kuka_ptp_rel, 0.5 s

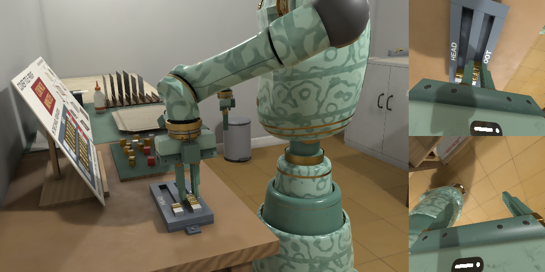R joints -28 53 6 113 74 -89 41, 250 -443 745, 0 1 -100, -1 -100 -1, 110. L joints 3 86 -22 109 99 -80 -23, 340 479 857, -1 1 -100, -93 -36 0, 16. Torso joints 338. Base. Camera 271 1151 1181, 5 -95 -29, -100 -3 -5

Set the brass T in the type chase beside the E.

R: PTP_REL {A1 -0.01, A2 -0.01, A3 0.03, A4 -0.05, A5 0.01, A6 0.04, A7 -0.08}
L: PTP_REL {A1 0.00, A2 0.11, A3 -0.09, A4 0.11, A5 0.09, A6 0.00, A7 -0.01}
L: GRIP(25.8)
